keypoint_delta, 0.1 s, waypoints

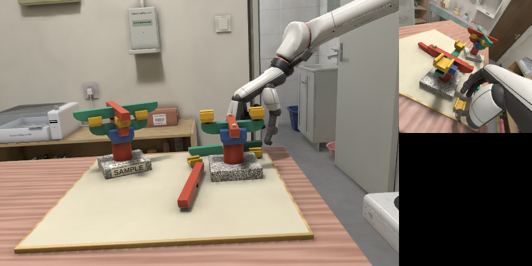R 134 259 900, -1 99 -16, -100 0 5, 45, tips 21 33 177, 33 100 178, 9 100 177, -14 57 94, -30 56 85. Base. Camera 324, -2 25 97, 100 6 0

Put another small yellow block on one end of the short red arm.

R500522500496500500505500499t500500500i500500500m500500500r500500499l500500499 B500500500
